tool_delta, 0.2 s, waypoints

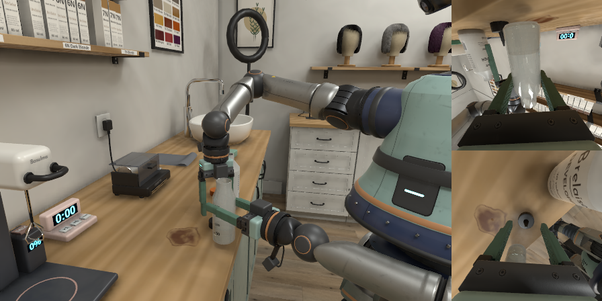R -22 359 703, 1 100 1, 92 -1 40, 62. L -10 302 616, -73 0 69, -69 1 -73, 53. Camera 411, 0 27 96, 100 -1 0

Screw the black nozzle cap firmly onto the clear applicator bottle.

R498499525500500500500 L500500500500500500493
